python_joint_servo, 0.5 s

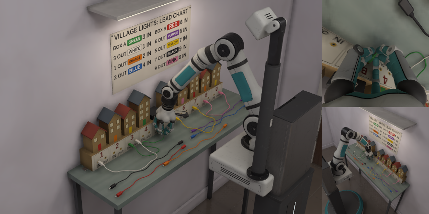R joints -8 24 118 -3 28 -63, 561 66 901, 19 0 -98, 27 96 5, 16, tips 0 -16 146, 16 -5 147, 9 13 146, -7 14 146, -15 -7 146. Torso joints 667. Base. Camera -800 1597 2229, 58 -64 -50, -74 -67 1
arm.servo_j([-0.141, 0.411, 2.063, -0.056, 0.480, -1.106])
arm.gripper.move(0.016)
arm.move_thumb(0.000, -0.016, 0.146)
arm.move_index(0.016, -0.005, 0.147)
arm.move_middle(0.009, 0.013, 0.146)
arm.move_ring(-0.007, 0.014, 0.146)
arm.move_little(-0.015, -0.007, 0.146)
torso.move(0.667)
base.move(0.000, 0.000, 0.000)

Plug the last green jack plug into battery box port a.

arm.servo_j([-0.148, 0.378, 2.146, -0.167, 0.276, -0.993])
arm.gripper.move(0.019)
arm.move_index(0.014, -0.004, 0.146)
arm.move_middle(0.010, 0.013, 0.147)
arm.move_ring(-0.017, -0.010, 0.138)
arm.move_little(-0.006, 0.017, 0.137)
